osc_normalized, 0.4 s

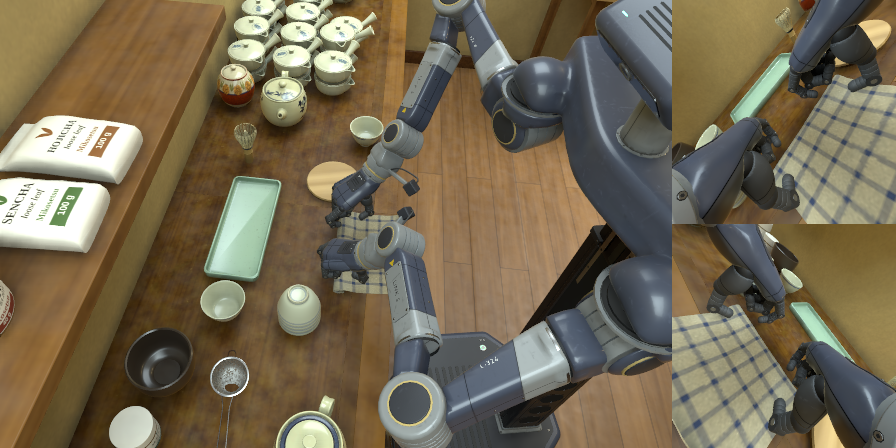R 394 -236 22, 2 3 -100, 94 34 3, 28, tips 16 17 107, 16 76 108, 6 43 74, -10 41 66, -22 39 59. L 421 -105 18, 1 -1 -100, -83 56 -1, 27, tips 16 -18 107, 16 -76 107, 6 -44 74, -10 -40 66, -22 -40 59. Base. Camera 509 486 952, -7 -61 -79, -100 8 3

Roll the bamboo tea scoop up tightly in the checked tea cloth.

[0.078, 0.018, -0.157, -0.011, 0.029, 0.012, 0.42, 0.000, 0.000, 0.000, 0.000, 0.000, 0.000, 0.000, 0.000, 0.000, 0.000, 0.000, 0.000, 0.000, 0.000, 0.000, 0.023, -0.003, -0.132, -0.020, 0.022, 0.000, 0.43, 0.000, 0.000, 0.000, 0.000, 0.000, 0.000, 0.000, 0.000, 0.000, 0.000, 0.000, 0.000, 0.000, 0.000, 0.000, 0.000, 0.000, 0.000]
